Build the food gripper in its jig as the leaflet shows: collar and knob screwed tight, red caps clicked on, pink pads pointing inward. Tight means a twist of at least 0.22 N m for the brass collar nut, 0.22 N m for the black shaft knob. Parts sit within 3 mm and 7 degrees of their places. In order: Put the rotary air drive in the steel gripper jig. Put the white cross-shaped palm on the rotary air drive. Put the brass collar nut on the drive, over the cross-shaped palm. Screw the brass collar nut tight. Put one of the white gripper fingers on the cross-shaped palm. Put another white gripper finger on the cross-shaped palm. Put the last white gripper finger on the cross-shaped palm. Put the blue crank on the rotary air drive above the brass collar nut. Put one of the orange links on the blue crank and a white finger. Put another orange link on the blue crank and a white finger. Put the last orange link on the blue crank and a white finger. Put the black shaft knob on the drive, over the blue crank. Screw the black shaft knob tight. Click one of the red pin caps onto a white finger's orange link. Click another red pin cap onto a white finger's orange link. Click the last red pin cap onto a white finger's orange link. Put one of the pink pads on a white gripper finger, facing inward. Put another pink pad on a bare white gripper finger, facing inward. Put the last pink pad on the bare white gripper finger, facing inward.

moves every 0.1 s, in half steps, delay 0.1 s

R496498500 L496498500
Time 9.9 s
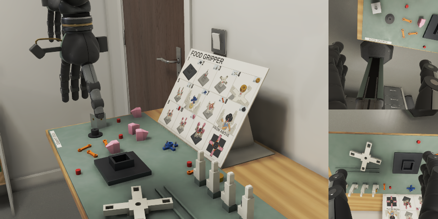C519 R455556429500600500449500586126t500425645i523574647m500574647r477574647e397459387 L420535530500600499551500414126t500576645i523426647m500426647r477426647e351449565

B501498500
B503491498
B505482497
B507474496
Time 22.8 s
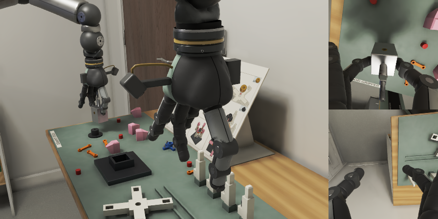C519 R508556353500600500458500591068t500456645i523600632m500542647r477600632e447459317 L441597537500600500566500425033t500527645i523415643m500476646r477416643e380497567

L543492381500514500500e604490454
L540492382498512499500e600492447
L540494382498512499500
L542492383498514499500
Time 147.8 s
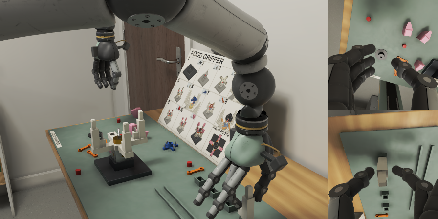C519 R537603403500600501410500457028t500476645i523602629m500522647r477603629e492499353 L451576542500600500565500424028t500524645i523478646m500478646r477479646e383484564

Rm500494500
Rt500501499m500498499
Rt500510496i500499501m500484493r500497502
Rt500518492i500496504m500471485r500494505
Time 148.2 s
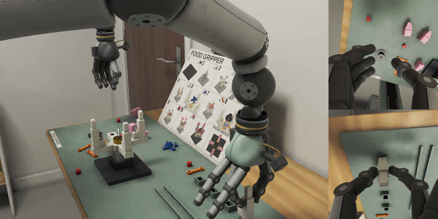C519 R537603403500600501410500457016t500482645i523602629m500516647r477603629e492499353 L451576542500600500565500424028t500524645i523478646m500478646r477479646e383484564

Rt500524488i500492506m500465479r500494505
Rt500524488i500492506m500465479r500494505
Rt500524488i500494505r500494505
Ri500493504m500466480r500493505
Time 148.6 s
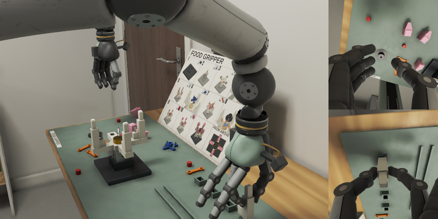C519 R537603403500600501410500457011t500484644i523595635m500513646r477597634e492499353 L451576542500600500565500424028t500524645i523478646m500478646r477479646e383484564

Ri500493504r500493504
Ri500493504r500493504
Ri500493504r500493504
Ri500493504r500493504
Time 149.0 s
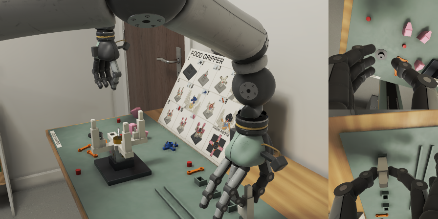C519 R537603403500600501410500457011t500484644i523588640m500513646r477588639e492499353 L451576542500600500565500424028t500524645i523478646m500478646r477479646e383484564

Ri500493504r500493504
Ri500494503r500493503
hold
hold
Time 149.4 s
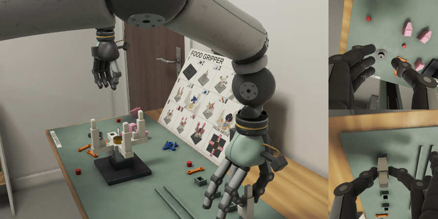C519 R537603403500600501410500457011t500484644i523580644m500513646r477581644e492499353 L451576542500600500565500424028t500524645i523478646m500478646r477479646e383484564

R497476501
R497456501498498499500
R490452506498490499500
R480460515500480500500
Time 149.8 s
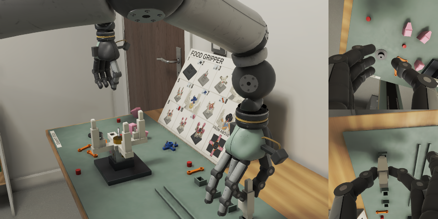C519 R537598403500600500410500457011t500484644i523578645m500513646r477578645e492497353 L451576542500600500565500424028t500524645i523478646m500478646r477479646e383484564

R466464530500464500500
R452468546500446500500
R439468560500432500500
R432464565500424500500e500464538
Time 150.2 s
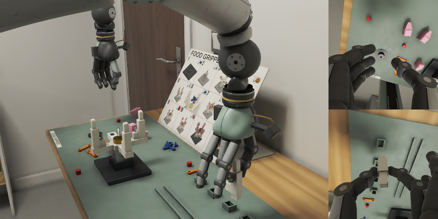C519 R531590410500600500425500434011t500484644i523578645m500513646r477578645e491492354 L451576542500600500565500424028t500524645i523478646m500478646r477479646e383484564

R427460570500420500500
R427462570500420500500
R428464568499420502500
R428462568499420502500
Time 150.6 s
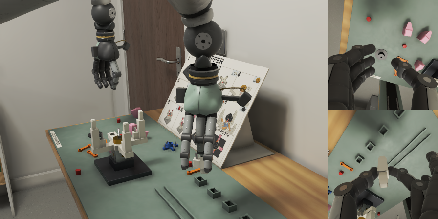C519 R516583425501600500475500403011t500484644i523578645m500513646r477578645e490484361 L451576542500600500565500424028t500524645i523478646m500478646r477479646e383484563

R430462569500420500500
R428464568500422500500e491462562
R427462570499420502500
R428462568499420502500
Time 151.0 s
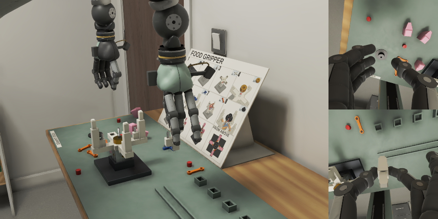C519 R500575441501600500535500406011t500484644i523578645m500513646r477578645e489476373 L451576542500600500565500424028t500524645i523478646m500478646r477479646e383484563

R431464567501422503500
R431464567502420501500
R430478564500420500500
R429492566500420500500e472478578
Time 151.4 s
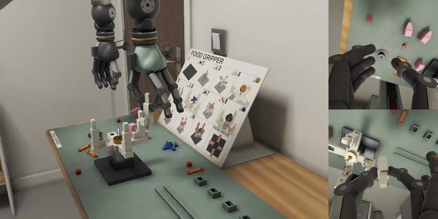C519 R485567457500600500583500444011t500484644i523578645m500513646r477578645e485469387 L451576542500600500565500424028t500524645i523478646m500478646r477479646e383484563

R428508568499420502500
R431520567499422502500
R432528565501422503500
R438530557502430501500
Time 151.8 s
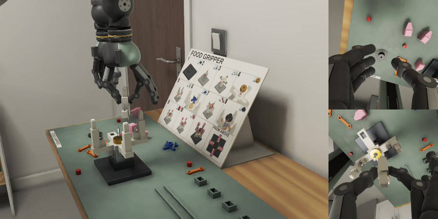C519 R470568472500600499600500503011t500484644i523578645m500513646r477578645e479465405 L450576542500600500565500424028t500524645i523478646m500478646r477479646e383484563

R455534539502450501500
R472534522502470501500
R488532507502486501500
R496530498
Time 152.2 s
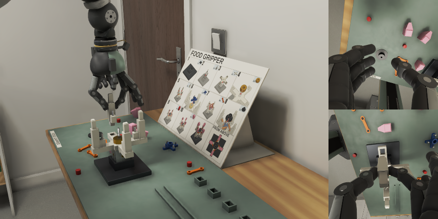C519 R460576482500600499591500541011t500484644i523578645m500513646r477578645e474468417 L450576542500600500565500424028t500524645i523478646m500478646r477479646e383484563

R500520496
R499508497
R499502497
hold
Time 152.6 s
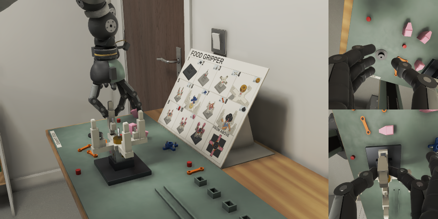C519 R459581482500600500590501543011t500484644i523578645m500513646r477578645e475471419 L451576542500600500565500424028t500524645i523478646m500478646r477479646e383484563

hold
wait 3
R500498496
hold
hold
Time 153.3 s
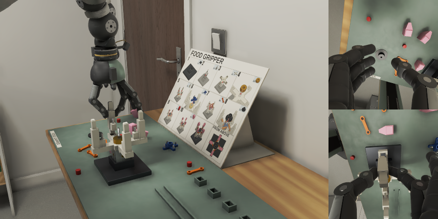C519 R460581482500600500590500543011t500484644i523578645m500513646r477578645e475471419 L451576542500600500565500424028t500524645i523478646m500478646r477479646e383484563

hold
R496496500501500494500
R494496504501502489500
R494498504
hold
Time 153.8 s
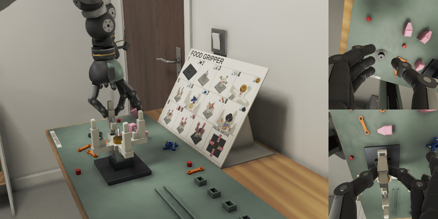C519 R459580483504600500591497542011t500484644i523578645m500513646r477578645e473470421 L451576542500600500565500424028t500524645i523478646m500478646r477479646e383484563

R499500497
hold
R500500496
hold
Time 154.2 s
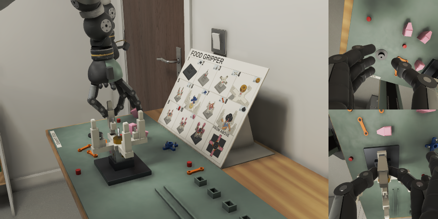C519 R459581483504600500591496542011t500484644i523578645m500513646r477578645e473470421 L451576542500600500565500424028t500524645i523478646m500478646r477479646e383484563

hold
hold
R498500499500498500500
R498504499499498502500
R498512499
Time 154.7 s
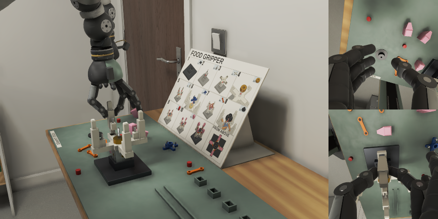C519 R459581483504600500591496542011t500484644i523578645m500513646r477578645e473471421 L450576542500600500565500424028t500524645i523478646m500478646r477479646e383484563

R499518497
R499518497
R499516497
hold
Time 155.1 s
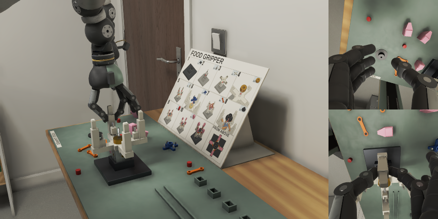C519 R459585483503600499590497543011t500484644i523578645m500513646r477578645e474473423 L451576542500600500565500424028t500524645i523478646m500478646r477479646e383484563

hold
R499498497
hold
Rt500518492m500474487
Rt500506498m500490497
Rt500499500m500500501
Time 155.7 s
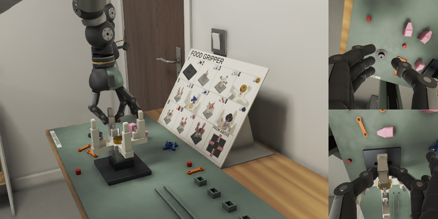C519 R459586484504600499590497543012t500484644i523578645m500514646r477578645e474474423 L451576542500600500565500424028t500524645i523478646m500478646r477479646e383484563

Rm500501500
hold
Rt500499500m500500499
Rt500497500i500503499m500503499r500503499
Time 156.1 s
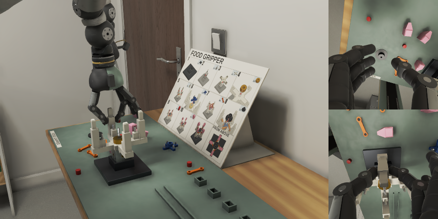C519 R459586484504600499590497543016t500482644i523578645m500516647r477578645e474474423 L451576542500600500565500424028t500524645i523478646m500478646r477479646e383484563

Rt500495499m500505499
Rt500496500
Rt500498500i500509495m500503500r500509495
Ri500513492m500501501r500513492
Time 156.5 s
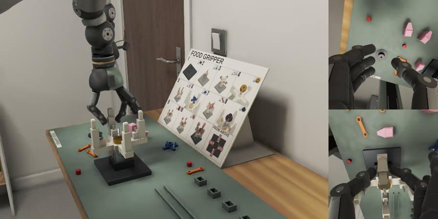C519 R459586484504600499590497543024t500479644i523582644m500520646r477580644e474474423 L451576542500600500565500424028t500524645i523478646m500478646r477479646e383484563

Rt500499501i500513492r500514492
Ri500512492r500511493
Ri500510492r500509494
Rr500507494
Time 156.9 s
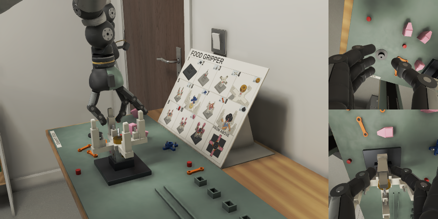C519 R459586484504600499590497543025t500477645i523597634m500521647r477595635e474474423 L451576542500600500565500424028t500524645i523478646m500478646r477479646e383484563

R499496497r500506495
R499474497502500501500i500504496
R500450496501500503500
R506432487500506504500
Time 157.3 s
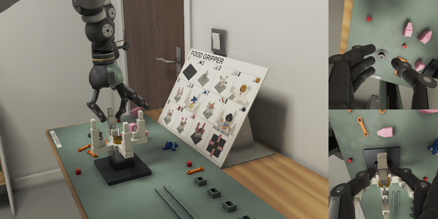C519 R459582484503600500590497543026t500477645i523599632m500521647r477602630e474472422 L451576542500600500565500424028t500524645i523478646m500478646r477479646e383484563

R514426476502516505500
R540452444501538503500
R563484413499560502500 L503498495
R574498398500572500500 L517506483500496500500
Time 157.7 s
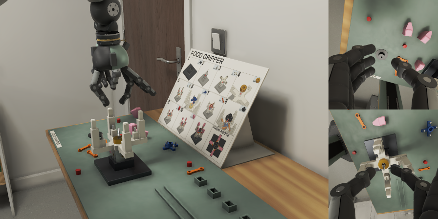C519 R465570475501600500597499523026t500477645i523599633m500521647r477602629e476466410 L450576542501600500565500424028t500524645i523478646m500478646r477479646e383484563

R576500394500576500500e536508395 L532516471500490500500
R573502397500574500500e526510397 L550530455502482501500
R573504397500574500500e522516397 L565538442500476500500
R575506396500574500500e516522399 L574544433500474500500
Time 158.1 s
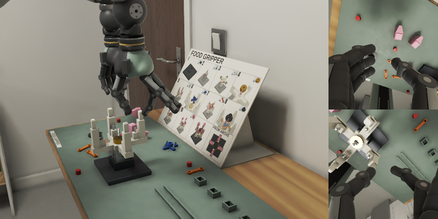C519 R482571453500600501594500466026t500477645i523599633m500521647r477602629e485468387 L459581535500600500573500431028t500524645i523478646m500478646r477478646e392485561

R574510398500574500500e510524403 L576544432501472498500
R572512399500572500500e502526410 L576544432501472498500
R572510399498572499500e498526415 L578544433501474498500
R568510402498570499500e495528420 L575546434501474498500
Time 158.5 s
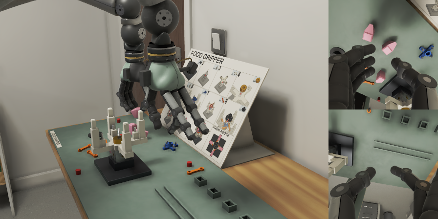C519 R498573430500600501561501421026t500477645i523599633m500521647r477602629e487473364 L477591520499600500586501448028t500524645i523478646m500478646r477478646e412491550

R562510410500566500500e493526435 L575544434501472498500
R548508430498552499500 L575544436501474498500
R533504454498534499500 L568542439501476498500
R514500480498516499500 L550536455499480497500
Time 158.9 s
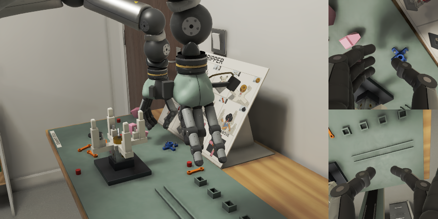C519 R511576412499600501521501402026t500477645i523599633m500521647r477602629e485478349 L494601506499600500594501466028t500524645i523478646m500478646r477478646e429500534

R502498496 L531526472499488497500
L514512489501494498500
L501502498501498498500
hold
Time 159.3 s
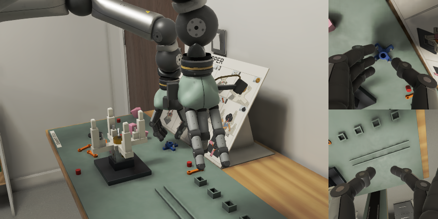C519 R512576411500600500517500401026t500477645i523599633m500521647r477602629e485479347 L500606500499600500597501474028t500524645i523478646m500478646r477478646e436506524

hold
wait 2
R496498503 L496498503
R495498506 L496498505
hold
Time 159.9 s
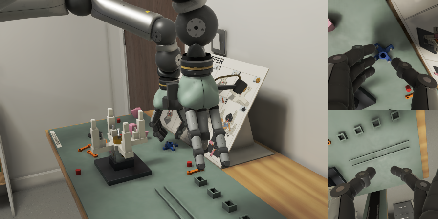C519 R512576411500600500517500401026t500477645i523599633m500521647r477602629e485479347 L500606500500600500597500474028t500524645i523478646m500478646r477478646e436506524

hold
hold
L495514497500504500500
L494530495500506500500
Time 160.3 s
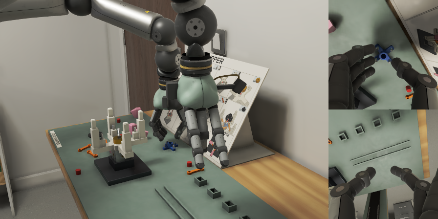C519 R512576411500600500517500401026t500477645i523599633m500521647r477602629e485479348 L500606501500600500597500474028t500524645i523478646m500478646r477478646e436506524

L495534496500506500500
L496528498
L497514501
hold
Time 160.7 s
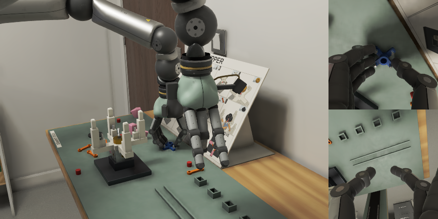C519 R512576411500600500517500401026t500477645i523599633m500521647r477602629e485479348 L500613500500600500596501470028t500524645i523478646m500478646r477478646e436510523

hold
Lt500498500i500499500m500501500r500501500
Lt500495500m500505500r500504500
hold
Lt500495500m500505500r500504500
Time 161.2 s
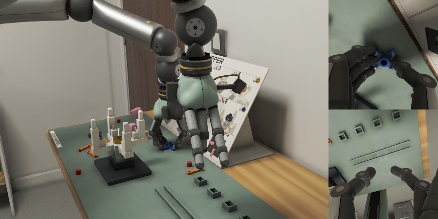C519 R512576411500600500517500402026t500477645i523599633m500521647r477602629e485479348 L500613500500600500596500471025t500522645i523477646m500479646r477479646e437510523

Lt500501500m500505500r500499500
Lt500497499i500502500m500501500r500501500
Lt500495498m500501499r500502499
Lm500500499r500503499
